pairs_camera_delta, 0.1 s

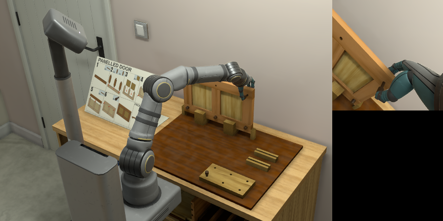R 331 -71 1977, 17 75 64, 58 -60 55, 49, tips 13 10 105, 20 71 106, 6 71 105. Base. Camera 1269, -6 -84 -54

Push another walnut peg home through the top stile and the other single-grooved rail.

position x=+1 y=+0 z=+0 rotation rx=+0.5 ry=+0.0 rz=+0.0 grip=-15 thumb thumb_x=+2 thumb_y=+26 thumb_z=-5 index index_x=-1 index_y=-12 index_z=-1 middle middle_x=-1 middle_y=-13 middle_z=-3 | base forward=+0 left=+0 turn_left=+0.0
